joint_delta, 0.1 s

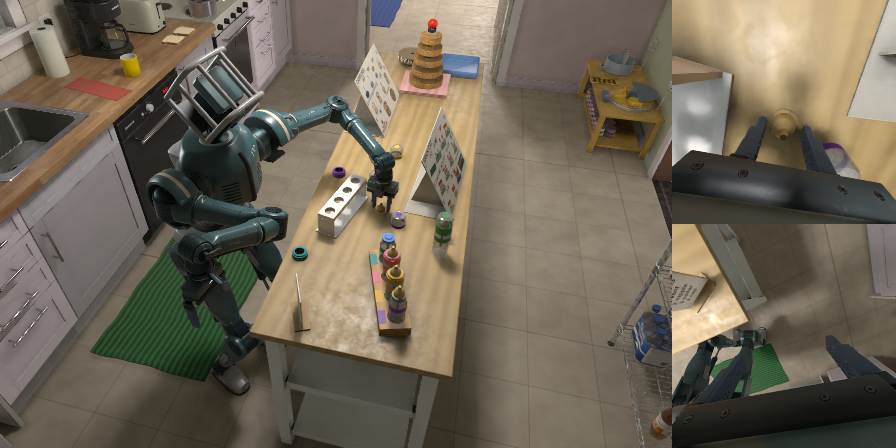R joints 85 -23 62 115 82 115 78, 349 -395 254, 0 -1 -100, 16 -99 1, 110. L joints 60 81 -77 102 -99 75 -58, 387 442 25, 0 0 -100, 99 17 0, 47. Torso joints 371. Base. Camera 1091 -897 1297, -42 61 -67, 83 56 0

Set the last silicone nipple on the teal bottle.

L491496496496494487502500 B500500500
